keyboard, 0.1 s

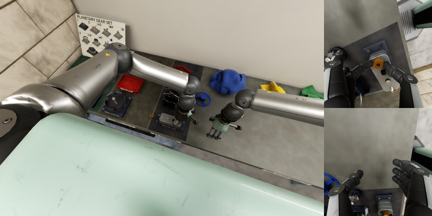R 298 706 235, 0 100 0, -32 0 -95, 70, tips 0 -45 145, 23 43 147, 0 43 147, -23 43 147. L 106 705 284, 0 100 0, -72 0 -69, 21, tips 0 21 145, 23 -81 144, 0 -18 146, -23 -78 145. Base. Head 19 62. Camera 1637, 0 88 47, 100 0 0

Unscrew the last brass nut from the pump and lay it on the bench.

L> r1 e3 middle 0 -2 0
